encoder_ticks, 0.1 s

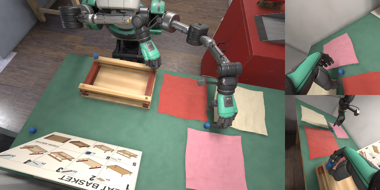R joints 145 2 -88 88 89 -69 56, 501 207 907, 0 4 -100, 79 61 3, 14, tips 14 33 123, 26 64 125, 5 59 123, -10 41 57, -22 41 51. L joints 134 48 -89 43 82 -72 10, 753 487 896, 0 0 -100, -97 -26 0, 60, tips 15 -9 124, 21 -84 126, 4 -84 125, -13 -85 122, -28 -87 109. Torso joints 42. Base. Camera 1012 198 1511, -48 -4 -88, -10 99 1
3702,2069,1049,3052,3064,1266,2682,14,14,33,123,26,64,125,5,59,123,-10,41,57,-22,41,51,3576,2590,1031,2535,2976,1227,2160,60,15,-9,124,21,-84,126,4,-84,125,-13,-85,122,-28,-87,109,42,0,0,2048

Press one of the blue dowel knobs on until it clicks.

3701,2068,1047,3053,3061,1268,2686,0,20,68,106,21,45,117,6,48,118,-10,41,57,-21,42,51,3575,2590,1031,2533,2976,1228,2158,60,15,-9,124,21,-83,126,4,-84,125,-13,-85,122,-28,-87,109,42,0,0,2048
